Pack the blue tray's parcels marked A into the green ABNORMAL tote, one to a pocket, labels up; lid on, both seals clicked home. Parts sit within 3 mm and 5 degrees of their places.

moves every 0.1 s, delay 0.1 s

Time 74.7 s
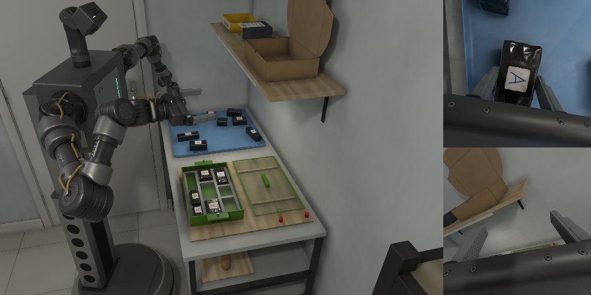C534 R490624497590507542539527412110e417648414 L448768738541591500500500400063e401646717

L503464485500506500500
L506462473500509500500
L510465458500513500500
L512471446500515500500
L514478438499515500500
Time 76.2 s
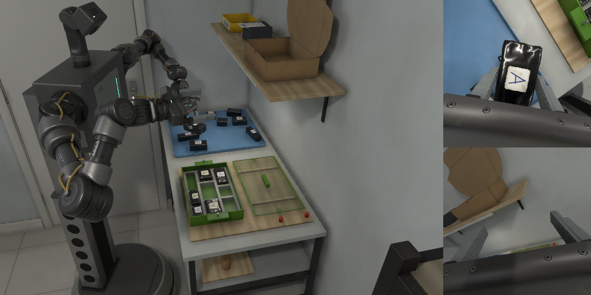C534 R489624496591507542539527412110e417648414 L465740661533591477442501418063e406643717

L514498433499513500500e555525476
L514499434500513500500e559524469
L515499433500513500500e560523463
L514501433500512500500e558522457
L513502433500512500500
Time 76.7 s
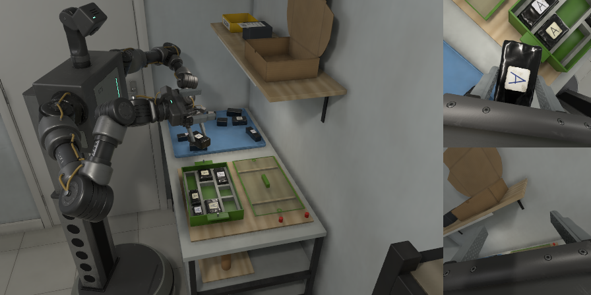C534 R489624496591507542539527412110e417648414 L472739627527591470426500433063e434656704

L513504433500513500500
L513505433500514500500
L513506434500514500500
L513508435500514500500
L512512436499515500500e530511442
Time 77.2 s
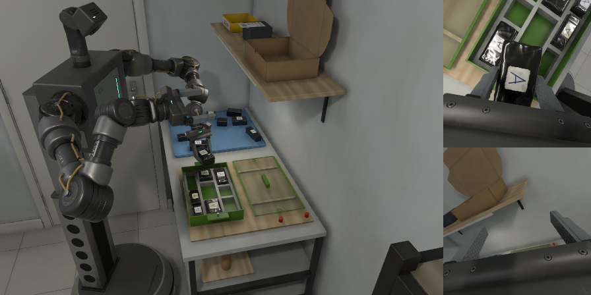C534 R489624496591507542539527412110e417648414 L479742593519591465412500452063e459666678

L511517439499516500500
L510522450500514500500
L507527463500512500500
L504528478499509499500
L501525490499505499500
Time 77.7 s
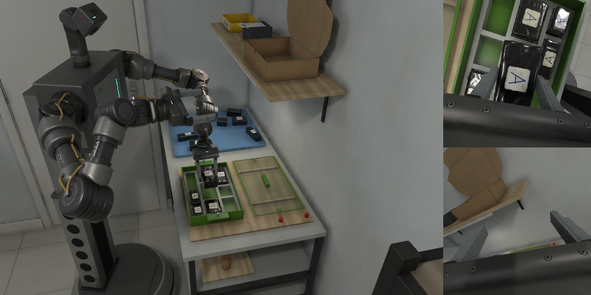C534 R490624496591507542539527412110e417648414 L485751565509592461403499476063e470672652

L501518498
L500512501
hold
L500501501
hold
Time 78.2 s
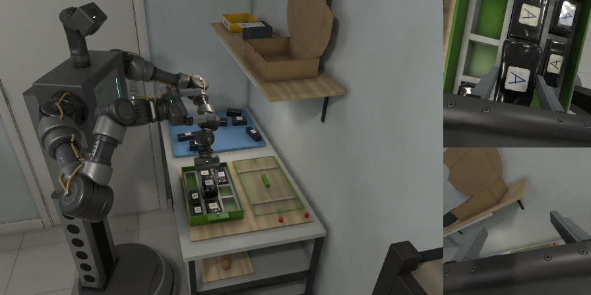C534 R489624496590507542539527412110e417648414 L485760562508591460402500480063e469678648

hold
hold
L499500501
L498502501500501500500
L498504501
L499505500
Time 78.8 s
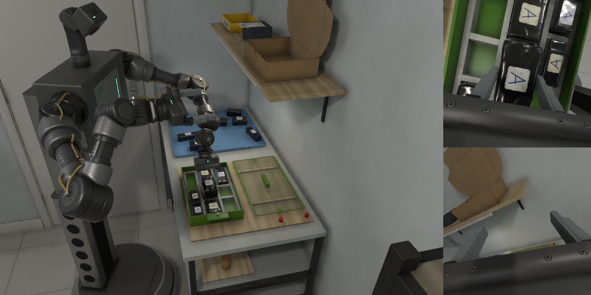C534 R489624496591507542539527412110e417648414 L485760563508591460402500480063e468678648

L499505500
L500504500
L500504500
L500504500
L500505500
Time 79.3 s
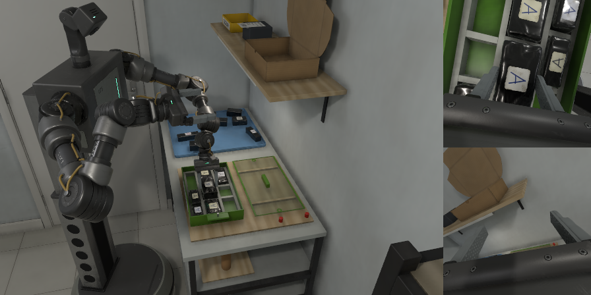C534 R489624496591507542539527412110e417648414 L485763563508591460402500481063e468679648

L500505500
L499505500
L499505500
L500505500
L500505500
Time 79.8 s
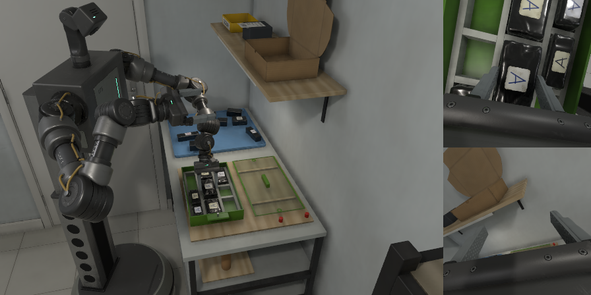C534 R489624496590507542539527412110e417648414 L485765563508591460402500481063e467681648

L500504500
L500500500
hold
hold
hold
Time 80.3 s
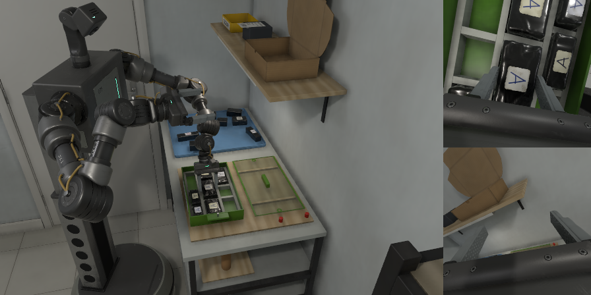C534 R489624496591507542539527412110e417648414 L485766563508591460402500481063e467681647

hold
hold
L499500501500500500510
L499500501501500500505
hold
hold
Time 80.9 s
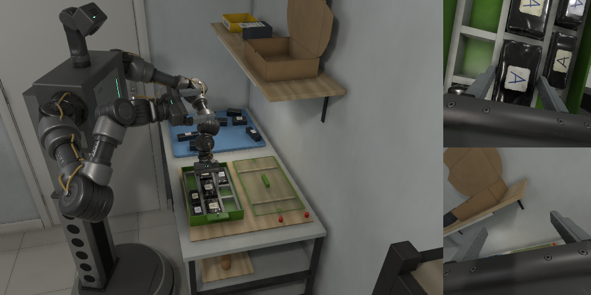C534 R489624496590507542539527412110e417648414 L485766563508591460402500481073e467681647

hold
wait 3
L500495500
L500490500
L501480500
L501472502501500500503
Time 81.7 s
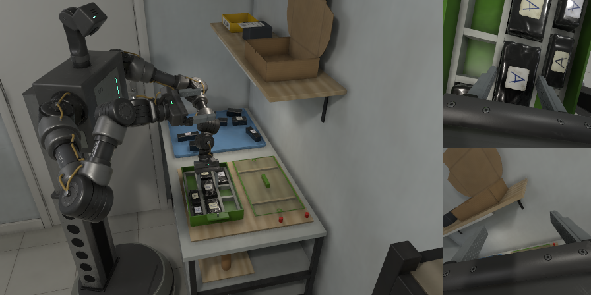C534 R489624496590507542539527412110e417648414 L485763563508592461402500481068e468679648

L506465509503501501500
L511464518507501502507
L520468532511502502500
L528474545514503502500
L533482556515503503500
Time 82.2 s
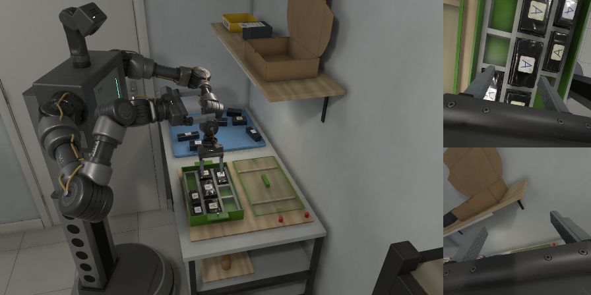C534 R489624496591507542539527412110e417648414 L490748572506595471402501483075e472667649

L535488562515503503505
L534493566515503502500
L533494567515503502503e503476505
L530496568515503502500e503474503
L528497569514503501500e503473503
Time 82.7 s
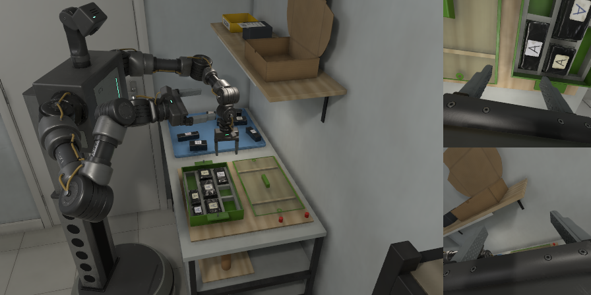C534 R489624496591507542539527412110e417648414 L507742604500600496401500488083e475654653

L524499570514503501500e503477501
L521499572515502501505e502481499
L517500573516503501500
L513502574516503501500
L508504575516503501500
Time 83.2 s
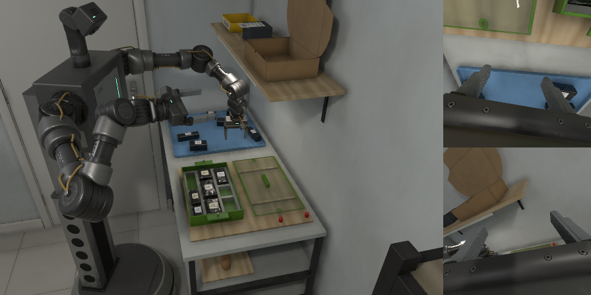C534 R489624496591507542539527412110e417648414 L518742640498598521400500493088e476643654

L504505574516503500500
L498506576516503500500
L494507575516503500500
L489508573516503500500
L485510571516504500500e488515523
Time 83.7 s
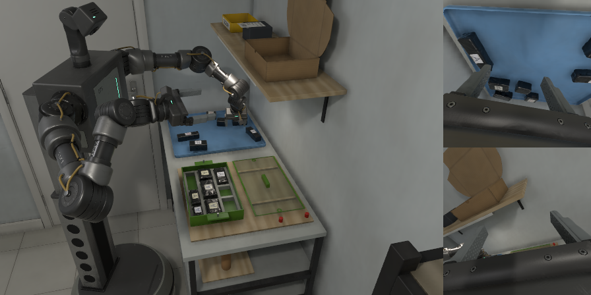C534 R489624496590507542539527412110e417648414 L518744678499589546400500498088e473646660

L480513570517504500500e485518525
L477514569517503499500e483522526
L476517566517503499500e481526524
L474521563516503499500e481530521
L477524554515504499500e485530511
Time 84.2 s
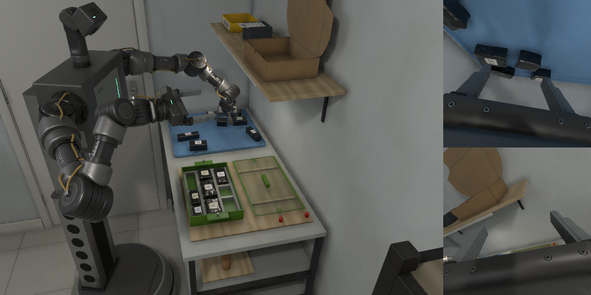C534 R489624496590507542539527412110e417648414 L507752713502572569400500504088e466656672

L481524545514503499500e488531502
L488520531511502499500
L493514517507502499500
L498508507
hold
